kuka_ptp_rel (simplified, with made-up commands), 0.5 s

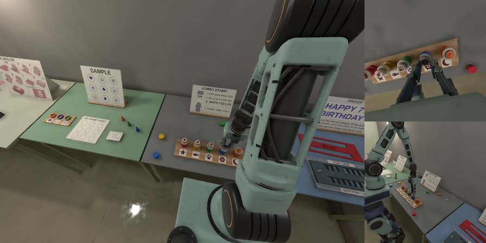R joints -7 31 -14 137 31 14 -36, 349 -34 101, 1 0 -100, 1 -100 0, 25. Torso joints 406. Base. Camera -11 149 772, 57 11 -81, 19 -98 0

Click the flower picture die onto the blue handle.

PTP_REL {A1 -2.68, A2 -2.81, A3 -2.92, A4 0.59, A5 -1.87, A6 2.50, A7 1.92}
GRIP(0.2)
SET_torso({t1 0.8})
